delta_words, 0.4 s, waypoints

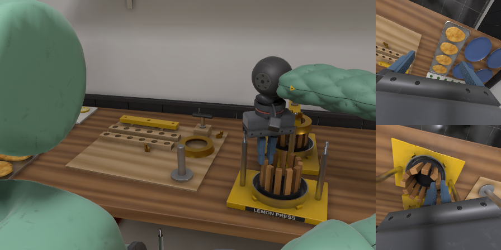R 178 458 757, 0 100 0, -99 0 -15, 11. L -492 266 936, 0 100 0, -99 0 15, 110. Camera 582, -1 43 90, 100 2 0

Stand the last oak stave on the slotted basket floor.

R down 8 close 11 L right 0
